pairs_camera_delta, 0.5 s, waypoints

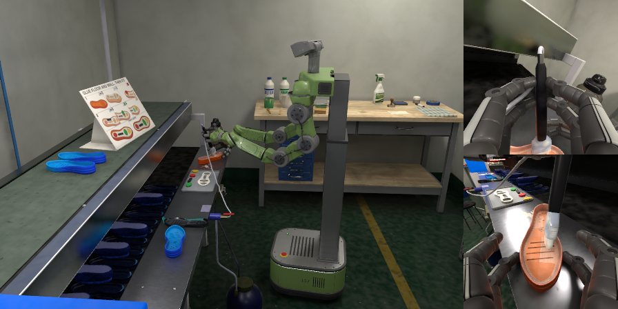R -94 -8 2565, -55 58 -60, -81 -19 56, 111, tips 18 -65 146, 18 62 147, -18 40 146, -18 -40 147. L -158 -129 2485, -65 -17 74, 70 -52 49, 9, tips 19 13 145, 18 -13 145, -18 -12 145, -18 15 146. Base. Camera 869, -1 -94 -33

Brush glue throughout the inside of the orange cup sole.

R: position x=+0 y=+0 z=+0 rotation rx=+0.1 ry=+0.0 rz=+0.0 grip=-1 thumb thumb_x=+0 thumb_y=+0 thumb_z=+0 index index_x=+0 index_y=-1 index_z=+0 middle middle_x=+0 middle_y=-8 middle_z=-1 ring ring_x=+0 ring_y=+8 ring_z=-1 | L: position x=-15 y=+7 z=-23 rotation rx=-1.2 ry=-0.8 rz=+1.0 grip=-9 thumb thumb_x=+0 thumb_y=-23 thumb_z=-12 index index_x=+0 index_y=+34 index_z=-20 middle middle_x=+0 middle_y=+31 middle_z=-19 ring ring_x=+0 ring_y=-34 ring_z=-19 | base forward=+0 left=+0 turn_left=+0.0
